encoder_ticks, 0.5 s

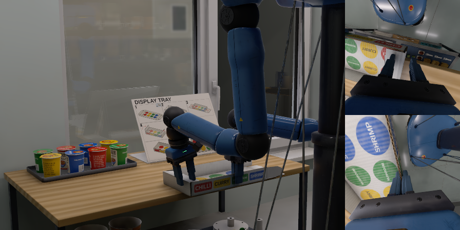R joints -46 -4 104 0 -100 -44, 312 22 845, 1 0 -100, -100 1 -1, 6. L joints 12 -14 118 12 -106 -10, 340 227 875, 0 -20 -98, 1 98 -20, 40. Torso joints 749. Base. Camera -1018 1155 1357, 83 -54 -16, -54 -84 -2
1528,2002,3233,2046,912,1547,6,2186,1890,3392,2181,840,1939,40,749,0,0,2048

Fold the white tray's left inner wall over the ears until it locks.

1529,2005,3229,2047,910,1547,0,2134,1883,3373,2120,879,1971,40,749,0,0,2048
